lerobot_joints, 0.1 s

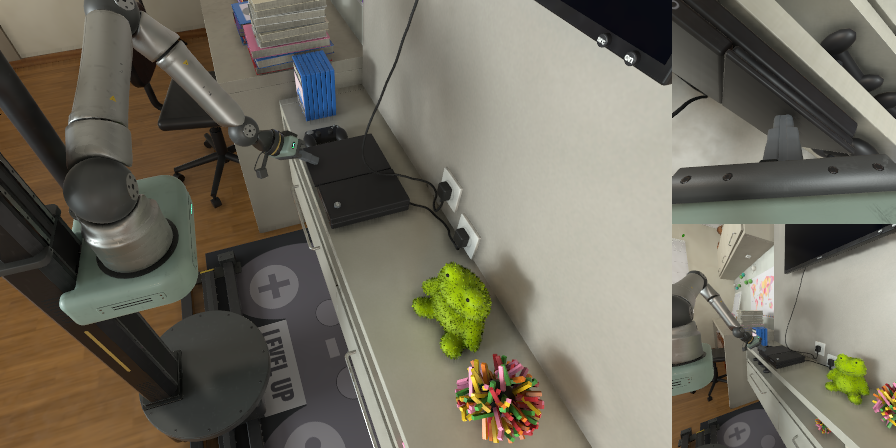R joints -83 60 -40 126 27 -25 -5, 474 277 64, 77 1 -64, -46 71 -54, 0. Torso joints 486. Base. Camera 319 -626 854, 15 63 -76, 96 -27 -4
{"j1.pos": -82.8, "j2.pos": 60.0, "j3.pos": -40.0, "j4.pos": 125.9, "j5.pos": 27.3, "j6.pos": -24.7, "j7.pos": -5.2, "grip.pos": 0, "t1.pos": 485.6, "forward.pos": 0.0, "left.pos": 0.0, "turn_left.pos": 0.0}

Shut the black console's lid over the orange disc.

{"j1.pos": -84.7, "j2.pos": 57.9, "j3.pos": -41.4, "j4.pos": 127.6, "j5.pos": 27.7, "j6.pos": -23.7, "j7.pos": -5.9, "grip.pos": 15, "t1.pos": 485.4, "forward.pos": 0.0, "left.pos": -0.1, "turn_left.pos": 0.0}
